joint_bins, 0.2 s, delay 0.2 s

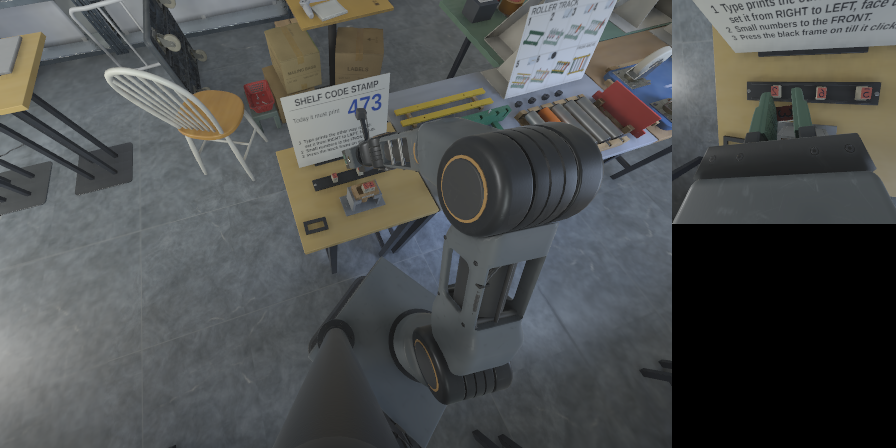R joints -51 31 110 85 14 86, 372 451 956, 19 62 -76, 92 -39 -8, 21. Torso joints 522. Base. Camera -16 202 1525, 29 23 -93, 62 -78 0

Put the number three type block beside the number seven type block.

114 127 129 144 86 153 33 128 128 128 128
